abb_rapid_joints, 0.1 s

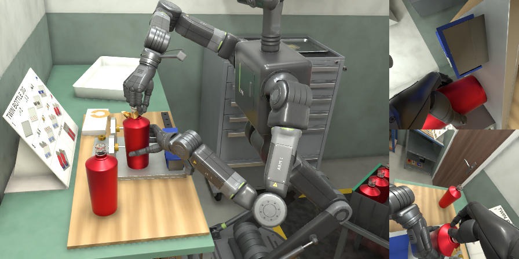R joints 119 18 -99 100 90 -54 39, 454 78 244, 0 0 -100, 66 75 0, 0, tips 15 38 125, 16 56 125, 6 43 74, -10 40 66, -22 39 60. L joints 20 31 -29 124 52 -44 -92, 475 50 96, 91 -25 -33, 27 96 2, 69, tips 15 -1 125, 21 -86 126, 4 -85 126, -12 -85 122, -28 -101 104. Torso joints 249. Base. Camera 554 1194 762, -21 -86 -46, -98 21 5
T_ROB_R: MoveAbsJ [119.0,18.1,-98.6,100.4,90.4,-54.4,38.7], vmax, fine, tool0;
T_ROB_R: g_MoveTo 0.0;
T_ROB_R: Set_thumb [15.3,38.3,124.9];
T_ROB_R: Set_index [16.4,55.8,125.3];
T_ROB_R: Set_middle [6.1,43.5,74.0];
T_ROB_R: Set_ring [-9.9,40.5,66.2];
T_ROB_R: Set_little [-21.5,39.1,59.8];
T_ROB_L: MoveAbsJ [19.8,30.7,-28.6,123.5,52.3,-44.3,-91.5], vmax, fine, tool0;
T_ROB_L: g_MoveTo 69.5;
T_ROB_L: Set_thumb [15.3,-0.9,125.4];
T_ROB_L: Set_index [20.9,-85.6,125.6];
T_ROB_L: Set_middle [4.1,-85.2,125.9];
T_ROB_L: Set_ring [-12.5,-85.3,121.8];
T_ROB_L: Set_little [-28.0,-101.0,104.1];
Set_torso [249.5];
Set_base [0.0,0.0,0.0];

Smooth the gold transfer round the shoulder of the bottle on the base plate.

T_ROB_R: MoveAbsJ [119.1,18.5,-98.6,101.0,90.3,-54.4,39.0], vmax, fine, tool0;
T_ROB_R: g_MoveTo 0.2;
T_ROB_R: Set_index [16.4,55.9,125.3];
T_ROB_R: Set_middle [6.1,43.4,74.0];
T_ROB_R: Set_ring [-9.9,40.5,66.3];
T_ROB_R: Set_little [-21.1,39.1,60.1];
T_ROB_L: MoveAbsJ [20.0,30.7,-28.7,123.3,52.4,-44.5,-91.4], vmax, fine, tool0;
T_ROB_L: g_MoveTo 54.5;
T_ROB_L: Set_thumb [13.5,-53.1,117.4];
T_ROB_L: Set_index [20.1,-55.2,120.5];
T_ROB_L: Set_middle [4.6,-69.6,123.5];
T_ROB_L: Set_ring [-12.3,-76.7,121.8];
T_ROB_L: Set_little [-28.2,-99.4,104.9];
